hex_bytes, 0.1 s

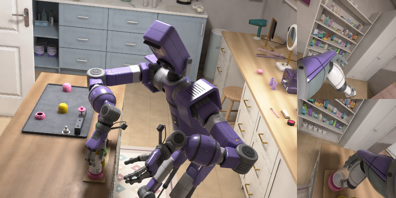R -126 1062 1423, 0 100 0, -55 0 -84, 37, tips 16 19 124, 24 71 126, 6 72 125, -10 43 56. L 15 899 1161, -90 42 -6, -7 0 100, 80, tips 15 1 124, 24 -94 126, 7 -95 125, -10 -41 66. Base. Camera 1155, 5 46 89, 99 -10 0

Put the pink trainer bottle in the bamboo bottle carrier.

8007FF7FA8008008009A7800800800800800800800800800800800800800800800800800800296800800800800800800800800800800800800800800800
